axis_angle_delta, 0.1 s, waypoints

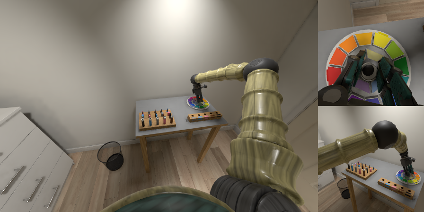R 736 -785 60, -16 -35 -92, -76 64 -11, 36. Camera 128 -38 666, 71 -34 -62, -43 -90 0

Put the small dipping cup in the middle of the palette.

position: 0.3 -0.4 -0.7; rotation: 0.63 0.77 -0.01 6.4; gripper: 2.6
